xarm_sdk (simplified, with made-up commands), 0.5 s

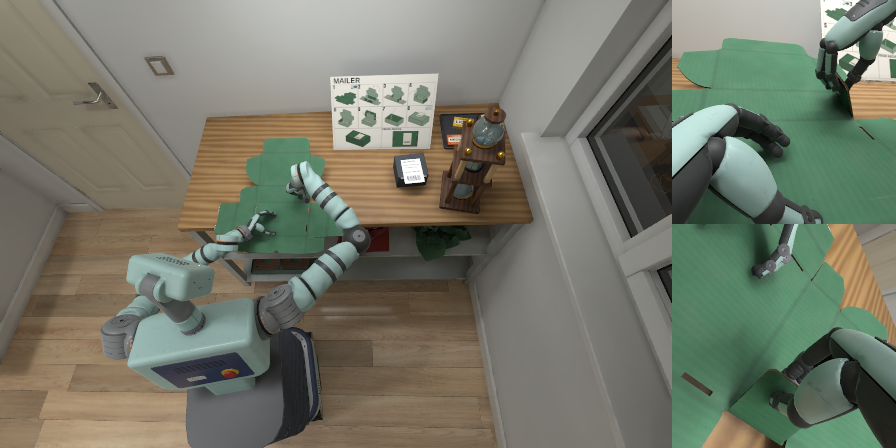R 578 -317 909, 14 -33 -93, 39 88 -26, 0, tips 10 37 101, 14 47 104, 3 48 104. L 495 -190 868, 0 -80 -60, -99 8 -11, 60, tips 9 0 104, 18 -74 105, 5 -71 105. Base. Camera -166 -419 2001, 47 -1 -88, -16 -98 -8
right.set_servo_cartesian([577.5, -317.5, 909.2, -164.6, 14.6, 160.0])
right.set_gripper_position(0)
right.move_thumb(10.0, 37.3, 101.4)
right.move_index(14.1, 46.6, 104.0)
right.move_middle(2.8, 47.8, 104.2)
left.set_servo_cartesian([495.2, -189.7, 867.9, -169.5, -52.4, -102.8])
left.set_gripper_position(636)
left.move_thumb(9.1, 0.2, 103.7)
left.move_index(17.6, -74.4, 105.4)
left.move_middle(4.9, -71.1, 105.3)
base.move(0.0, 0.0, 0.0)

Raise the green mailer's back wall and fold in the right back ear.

right.set_servo_cartesian([552.8, -304.7, 888.9, -174.4, 11.8, 140.1])
right.move_thumb(16.9, 54.8, 93.1)
right.move_index(16.4, 31.7, 97.5)
right.move_middle(3.8, 40.6, 101.0)
left.set_servo_cartesian([498.4, -189.9, 854.6, -169.7, -51.4, -102.4])
left.set_gripper_position(468)
left.move_thumb(-5.0, -8.3, 101.3)
left.move_index(17.7, -75.1, 105.4)
left.move_middle(-0.7, -71.9, 105.2)
base.move(-0.2, 0.1, 0.0)
